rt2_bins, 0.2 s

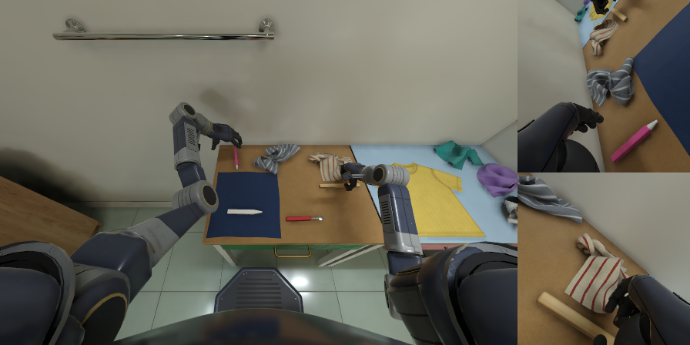R 499 -360 826, 0 0 -100, 100 2 0, 17, tips 17 24 106, 17 70 108, 6 44 74, -10 40 66, -22 39 59. L 648 145 883, 25 4 -97, -14 99 0, 96, tips 15 12 123, 21 -106 124, 4 -106 125, -13 -107 122, -28 -104 102. Base. Head 0 54. Camera 107 -1 1447, 58 0 -82, 0 -100 0

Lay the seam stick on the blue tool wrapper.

0 130 128 120 128 128 128 209 128 128 128 128 128 128 128 128 128 128 128 128 128 128 128 128 128 128 128 128 128 0 128 128 128 128 128 128 128 128 128 128 128 128 128 128 128 128 128 128 128 128
